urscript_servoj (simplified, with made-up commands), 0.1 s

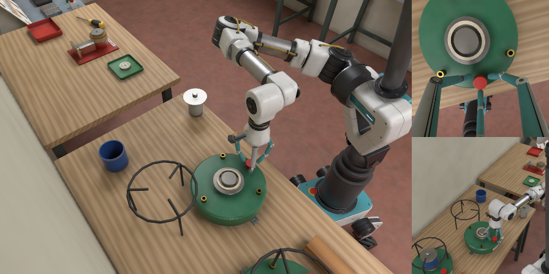R joints 119 33 -83 130 108 -94 -145, 481 -26 82, 0 -1 -100, -45 -89 0, 42, tips 0 -27 200, 24 14 199, -24 14 199. Torso joints 157. Base. Camera 802 475 938, -20 -60 -78, -95 32 -1
servoj([2.0833, 0.5794, -1.4565, 2.2695, 1.8787, -1.6365, -2.5311])
rq_move(193)
set_thumb([0.000, -0.027, 0.200])
set_index([0.024, 0.014, 0.199])
set_middle([-0.024, 0.014, 0.199])
set_torso([0.157])
set_base([0.000, 0.000, 0.0000])

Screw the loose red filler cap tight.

servoj([2.0700, 0.5783, -1.4427, 2.2698, 1.8743, -1.6459, -2.6443])
set_thumb([0.000, -0.028, 0.200])
set_base([0.000, 0.000, 0.0001])
